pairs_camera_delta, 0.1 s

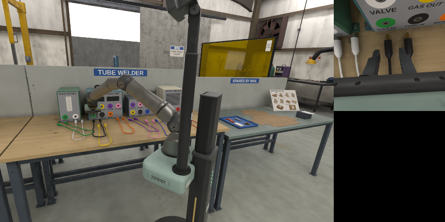R -578 39 1417, -25 62 74, 93 -6 36, 36. Base. Camera 530, 5 -96 -28

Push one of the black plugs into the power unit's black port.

position x=-7 y=+18 z=+17 | base forward=+0 left=+0 turn_left=+0.0
